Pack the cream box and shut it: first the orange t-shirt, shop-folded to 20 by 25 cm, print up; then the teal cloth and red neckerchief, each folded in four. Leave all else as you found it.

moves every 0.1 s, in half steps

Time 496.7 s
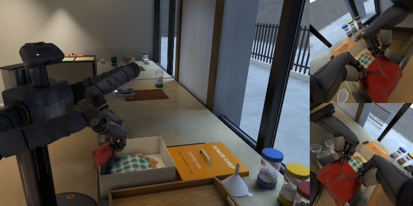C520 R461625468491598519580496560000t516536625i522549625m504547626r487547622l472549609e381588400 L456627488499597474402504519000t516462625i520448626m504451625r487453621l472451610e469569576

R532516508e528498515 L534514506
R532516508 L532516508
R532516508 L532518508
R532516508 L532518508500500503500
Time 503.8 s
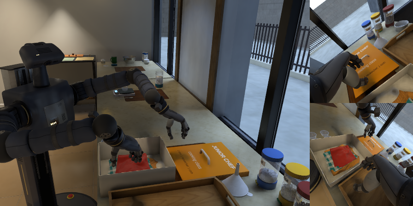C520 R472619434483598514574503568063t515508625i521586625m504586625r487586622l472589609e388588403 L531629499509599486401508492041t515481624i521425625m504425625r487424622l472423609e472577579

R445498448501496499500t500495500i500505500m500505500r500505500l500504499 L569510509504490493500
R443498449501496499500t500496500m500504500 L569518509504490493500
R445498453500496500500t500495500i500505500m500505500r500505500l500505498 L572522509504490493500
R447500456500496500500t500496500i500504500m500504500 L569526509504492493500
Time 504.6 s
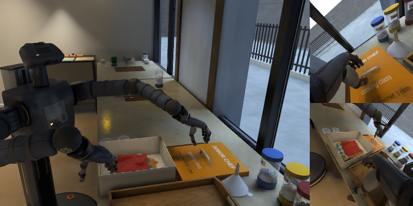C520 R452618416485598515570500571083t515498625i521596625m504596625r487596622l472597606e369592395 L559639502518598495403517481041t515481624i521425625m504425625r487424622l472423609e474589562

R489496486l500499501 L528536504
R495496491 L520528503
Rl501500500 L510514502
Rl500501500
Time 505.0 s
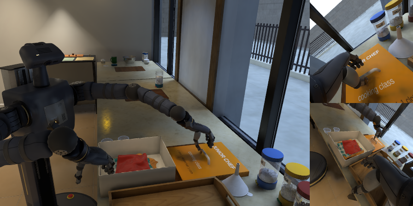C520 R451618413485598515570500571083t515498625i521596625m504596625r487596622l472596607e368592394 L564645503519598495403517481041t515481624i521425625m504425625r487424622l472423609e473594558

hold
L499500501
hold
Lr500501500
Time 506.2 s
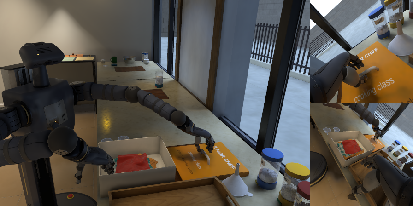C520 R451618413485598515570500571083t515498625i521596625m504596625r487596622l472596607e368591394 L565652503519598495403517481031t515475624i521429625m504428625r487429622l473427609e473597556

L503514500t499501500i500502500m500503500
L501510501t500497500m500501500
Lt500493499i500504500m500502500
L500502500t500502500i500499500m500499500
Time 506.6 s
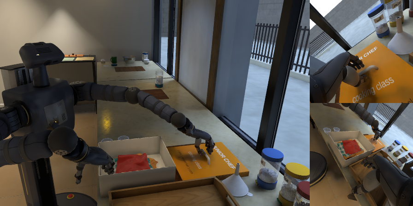C520 R451618413485598515570500571083t515498625i521596625m504596625r487596622l472596607e368591394 L565653503519598495403518481026t515472624i521432625m504430625r487430622l472429609e473598556

Lt500503500i500499500m500501500
Lt500505501
Lt500502501
hold
Lt500496500i500504500m500504500r500505500l500506500
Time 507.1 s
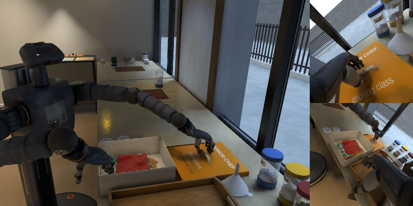C520 R451618413485598515570500571083t515498625i521596625m504596625r487596622l472596607e368591394 L565653503519598495403518481029t515475624i521431625m504431625r487430622l472429609e473598556

Lt500495500
Lt500495500i500504500m500504500r500505500
Lt500496500i500504500m500504500r500505500l501505500
Lt500496500i500504500m500504500r500505500l501505500
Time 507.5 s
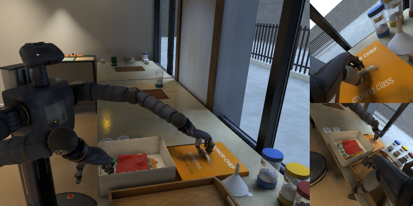C520 R451618413485598515570500571083t515498625i521596625m504596625r487596622l472596607e368591394 L565653503519598495403518481020t515470624i521436625m504436625r487436622l472435609e473598556

Lt500496500i500504500m500504500r500505500
Lt500496500i500504500m500504500r500505500l500504500
Lt500496500i500504500m500504500r500505500l500504500
Lt500496500i500505500m500505500r500505500l500504500
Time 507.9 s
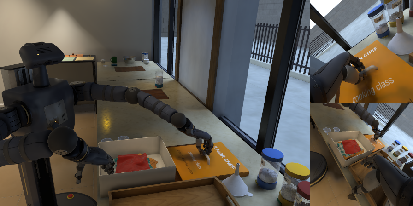C520 R451618413485598515570500571083t515498625i521596625m504596625r487596622l472596607e368591394 L565653503519598495403518481010t515466625i521441625m504441625r487442622l473441609e473598556

Lt500499500i500505500m500505500r500505500l500504500
Li500505500m499500500r500501500l500504500
Lt500491497i500503499m500501499r501502499
Lt501481493i499506497m500503498r501503499
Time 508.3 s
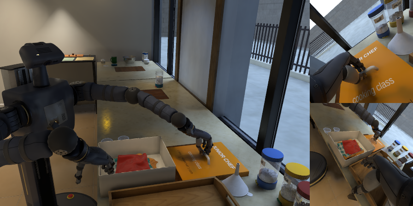C520 R451618413485598515570500571083t515498625i521596625m504596625r487596622l472596607e368591394 L565653503519598495403518481007t515465625i521444626m504443625r487444622l473446609e473598556

Lt502475490i499510495m501506497r501504498
hold
Lt502481493i500509496
Lt501492497i500503499m500502499r500501500
Lt500498499i499500500m500501500r499500500
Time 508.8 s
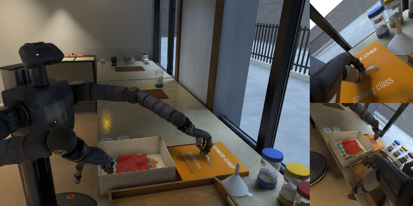C520 R450618413485598515570500571083t515498625i521596625m504596625r487596622l472596607e368591394 L565652503519598494403518481000t516457622i521447624m504444624r488446621l473446609e473598556

Lt500499500i500499500m499500500
hold
Lr501500500
hold
Lm501500500
L503502500
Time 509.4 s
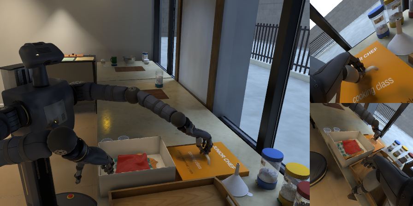C520 R451618413485598515570500571083t515498625i521596625m504596625r487596622l472596607e368592394 L565652503519598494403518481000t516458623i521446624m504444624r488446621l473446609e473598556

hold
hold
hold
hold
L500500500
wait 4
Lt500503501i500497501m500498501r499497500l499496501
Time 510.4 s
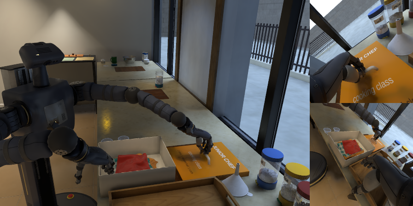C520 R451618413485598515570500571083t515498625i521596625m504596625r487596622l472596607e368591394 L565652503519598495403518481000t515458623i521446624m504444624r488446621l473446609e473598555

Lt500511502i500491502m500491501r499490501l500491501
Lt500517502i500486502m500487501r500486500l500486500
Lt500517501i500488500m500489500r500488500l500489500
Lt500510500r500492500l501492500
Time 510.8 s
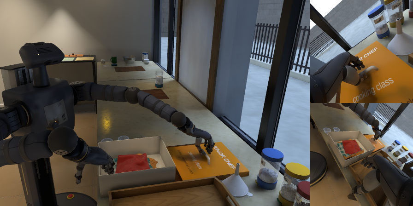C520 R451618413485598515570500571083t515498625i521596625m504596625r487596622l472596607e368591394 L565652503519598495403518481020t515470625i521435626m504434625r487435622l472435610e473598555

L500500500i500497500l500494500
hold
hold
hold
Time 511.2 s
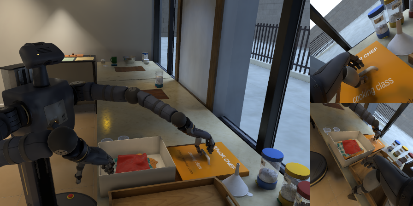C520 R451618413485598515570500571083t515498625i521596625m504596625r487596622l472596607e368591394 L565652503519598495403518481031t515476624i521430626m504430625r487430622l472428609e473598555

hold
L499504501
L499510501
L500512503
L500510503
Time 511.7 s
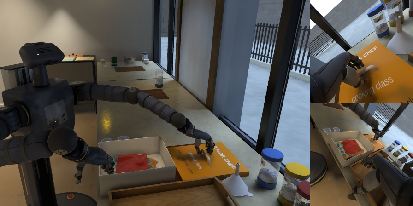C520 R451618413485598515570500571083t515498625i521596625m504596625r487596622l472596607e368591395 L565654503519598495403518481031t515476624i521430626m504430625r487430622l472427609e473599556

L499508501
L499506501
L500504500
L501504501
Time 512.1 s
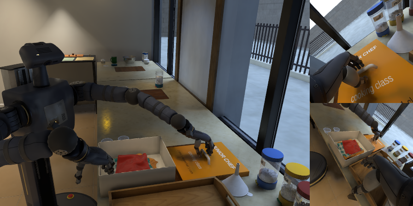C520 R451618413485598515570500571083t515498625i521596625m504596625r487596622l472596607e368591395 L565656503519598495403518481031t515476624i521430626m504430625r487430622l472427609e473600556

L500502500
hold
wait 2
L500498500i500501500r500503500l500503500
L500496500t500494499i500504499m500501500r500507500l500507500
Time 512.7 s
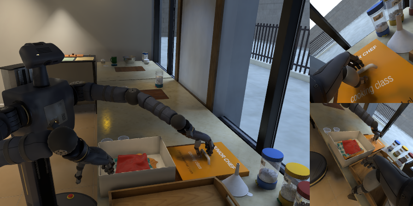C520 R451618413485598515570500571083t515498625i521596625m504596625r487596622l472596607e368591394 L565656503519598495403518481031t515476624i521431626m504430625r487431622l472429609e473600556

Lt500497500i500504500m500503500r500504500l500503500
Lt500496500i500506500m500505500r500506500l500505500
Lt500497500m500505500r500506500l500506500
Li500506500m500505500
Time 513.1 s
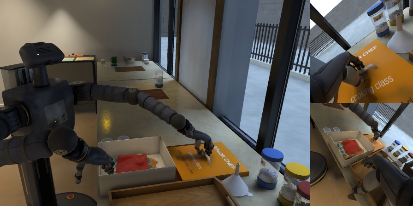C520 R451618413485598515570500571083t515498625i521596625m504596625r487596622l472596607e368591394 L565655503519598495403518481020t516471624i521437626m504436625r487439622l472436610e473600556

Lt499497500i500506500m500505500r500506500l500506500
Lt499497500i500506500m500505500r500506500l500506500
Lt500497500i500501499m500505500r500506500l500506500
Lt500496500m500505500l501506500
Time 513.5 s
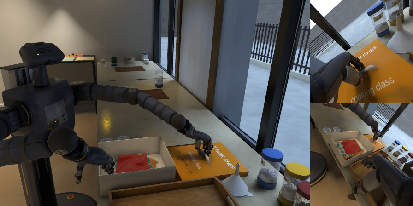C520 R451618413485598515570500571083t515498625i521596625m504596625r487596622l472596607e368591394 L565655503519598495403518481012t515468624i521442625m504441625r487445622l472443610e473600556

Lt500496500i500498500m500505500r500500499l501505500
Lt500496500m500505500
Lt500501500i500499500m500505500
Lt501494498i499503499m500501499r501502499l500498500
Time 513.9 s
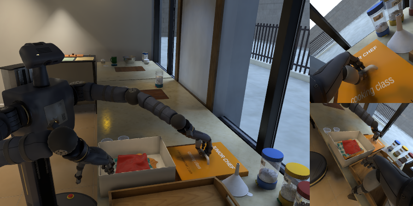C520 R451618413485598515570500571083t515498625i521596625m504596625r487596622l472596607e368591394 L565656503519598495403518481009t515467624i521440625m504446626r487444621l473447610e473600556

Lt502485495i499507497m500503497
Lt503476491i499511496m500504496
Lt502479492m500506497r500502499
Lt501484494i500510497m500506498
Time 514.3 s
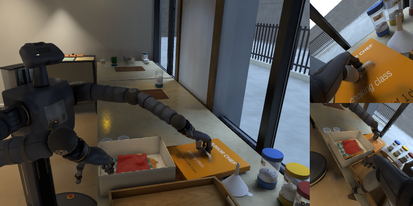C520 R451618413484598515570500571083t515498625i521596625m504596625r487596622l472596607e368591395 L565656503519598495403517481000t516454621i520445624m504448623r488446621l472445610e473600556

Lt501490496m500502500l500502499
Lt501489495m500502499
Li499508497m500503499
Lt501488495i499509497
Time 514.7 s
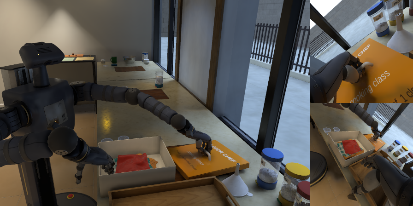C520 R451618413485598515570500571083t515498625i521596625m504596625r487596622l472596607e368591395 L565656503519598495403517481000t516454621i521445624m504450623r488446620l472446609e473600556

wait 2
Li500510496m501503499
Lt501487495
Ll501500500
Li499510496
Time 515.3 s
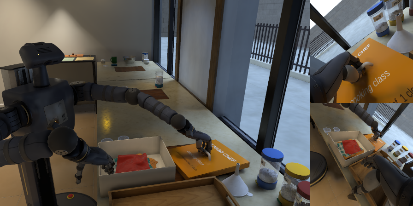C520 R451618413485598515570500571083t515498625i521596625m504596625r487596622l472596607e368591394 L565656503519598495403518481000t516454622i521445624m505451624r488446620l472446609e473600556

Li499511496
Lt501487494m500504499
L499496501
hold
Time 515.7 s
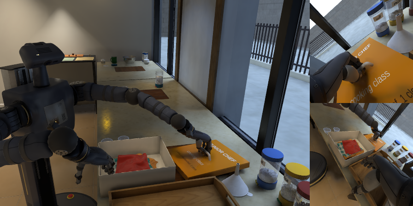C520 R451618413484598515570500571083t515498625i521596625m504596625r487596622l472596607e368591394 L565655503519598495403517481000t516454622i521445625m505451624r488446620l473445609e473599556

Lt501486494i499512496
hold
Li499512495
Lt501485493i499512495m500504498
